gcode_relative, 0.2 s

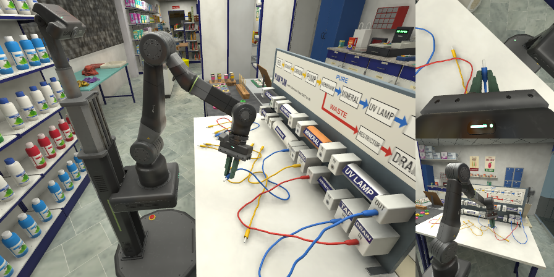R 401 -224 147, -25 -27 -93, -74 67 0, 12. Base. Camera 305 -789 635, 4 86 -51, 100 -7 -5

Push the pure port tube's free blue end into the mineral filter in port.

G91 G1 X25.0 Y-1.8 Z11.0 A0.0 B-0.1 C13.3 S0.5
